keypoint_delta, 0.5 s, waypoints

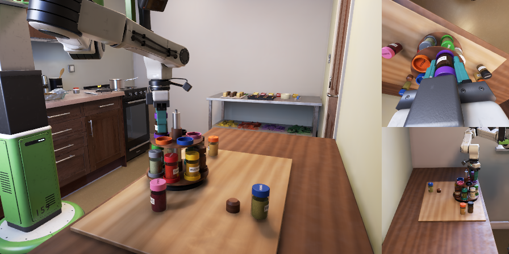R -98 202 819, 0 100 0, -18 0 98, 41. Base. Camera 386, 0 24 97, 100 1 0

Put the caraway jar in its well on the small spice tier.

R500499500503501484497501515 B500500500
